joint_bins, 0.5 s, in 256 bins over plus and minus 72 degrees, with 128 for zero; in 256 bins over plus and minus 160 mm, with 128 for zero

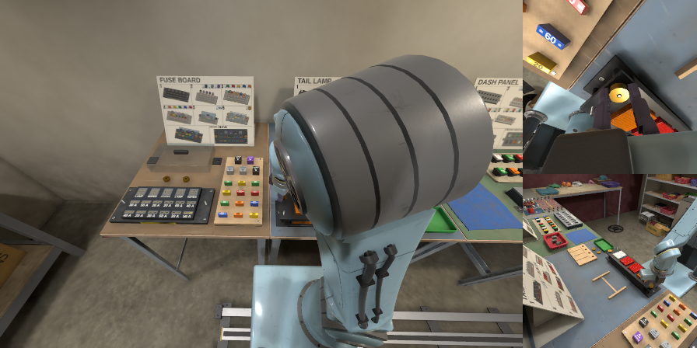R joints -81 16 -66 135 11 47 -71, 353 126 72, 0 0 -100, 82 -57 0, 24. Torso joints 431. Base. Camera 18 186 575, 65 1 -76, 2 -100 0

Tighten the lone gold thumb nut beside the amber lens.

117 152 102 125 152 147 190 50 128 128 128 128
